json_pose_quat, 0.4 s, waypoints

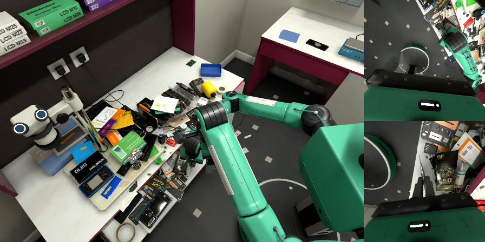R 598 -235 67, 0 0 -100, 93 -36 0, 7. L 569 -101 424, 0 0 -100, 0 -100 0, 110. Camera 663 243 1089, -3 -60 -80, -100 9 -3
{"right": {"position": [0.598, -0.235, 0.067], "rotation": [0.001, -0.824, -0.567, 0.000], "gripper": 0.007}, "left": {"position": [0.569, -0.101, 0.424], "rotation": [0.001, -1.000, 0.000, 0.001], "gripper": 0.110}}

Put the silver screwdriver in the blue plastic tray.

{"right": {"position": [0.575, -0.310, 0.186], "rotation": [-0.002, -0.878, -0.478, 0.002], "gripper": 0.000}, "left": {"rotation": [0.000, -1.000, 0.000, 0.000]}}
